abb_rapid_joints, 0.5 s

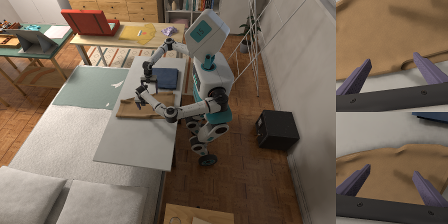R joints 85 49 -92 98 -89 77 152, 486 -201 862, 3 17 -98, -97 23 1, 105. L joints 83 7 -86 64 -91 83 -47, 528 -24 862, -4 -17 -99, -97 23 0, 104. Torso joints 336. Base. Camera 427 926 2039, -4 -60 -80, -99 13 -4
T_ROB_R: MoveAbsJ [85.4,48.6,-91.6,98.3,-88.9,76.7,152.3], vmax, fine, tool0;
T_ROB_R: g_MoveTo 105.0;
T_ROB_L: MoveAbsJ [82.6,7.1,-85.9,64.2,-90.8,82.8,-46.6], vmax, fine, tool0;
T_ROB_L: g_MoveTo 103.9;
Set_torso [335.6];
Set_base [0.0,0.0,0.0];

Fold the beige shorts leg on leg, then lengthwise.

T_ROB_R: MoveAbsJ [84.4,48.5,-91.9,98.0,-89.6,75.8,152.2], vmax, fine, tool0;
T_ROB_L: MoveAbsJ [81.8,7.1,-86.3,64.4,-91.4,81.9,-46.5], vmax, fine, tool0;
